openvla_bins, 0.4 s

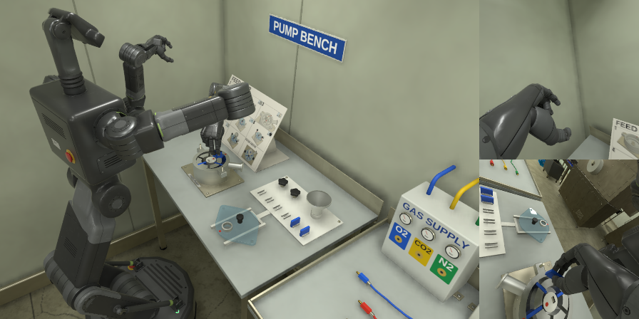R -86 -33 1324, 1 81 58, -25 57 -78, 3, tips 15 38 124, 23 56 125, 6 55 125, -10 43 56, -22 42 51. L -288 -442 1420, 52 19 83, 14 94 -30, 34, tips 15 -13 124, 15 -81 126, 6 -43 74, -10 -41 66, -21 -39 60. Base. Camera 910, 0 -81 -59

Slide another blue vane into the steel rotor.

85 117 163 128 156 149 0 128 128 128 128 128 128 128 128 128 128 128 128 128 128 128 127 128 128 128 128 128 89 128 128 128 128 128 128 128 128 128 128 128 128 128 128 128 128 128 128
